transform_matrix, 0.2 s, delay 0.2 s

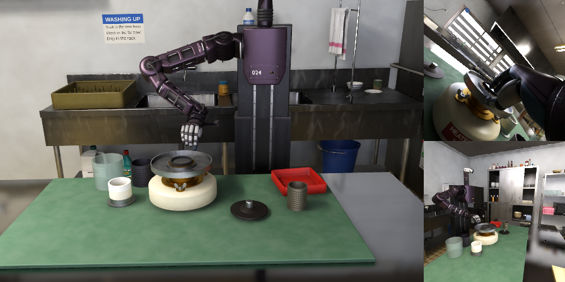R 431 -241 155, 67 0 -74, 74 0 67, 19, tips 13 23 105, 18 55 105, 3 55 106, -11 55 102, -23 57 92. Base. Camera 1684 -24 601, -94 -12 -32, -12 99 -2
matrix: -0.004 0.741 0.671 0.431 1.000 0.002 0.005 -0.241 0.002 0.671 -0.741 0.155; gripper: 0.019; thumb: 0.013 0.023 0.105; index: 0.018 0.055 0.105; middle: 0.003 0.055 0.106; ring: -0.011 0.055 0.102; little: -0.023 0.057 0.092
base: 0.000 0.000 0.000

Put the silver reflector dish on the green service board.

matrix: -0.004 0.742 0.671 0.429 1.000 0.002 0.004 -0.241 0.001 0.671 -0.742 0.130; gripper: 0.000; thumb: 0.015 0.048 0.096; index: 0.017 0.042 0.101; middle: 0.004 0.047 0.102; ring: -0.011 0.048 0.102; little: -0.023 0.049 0.092
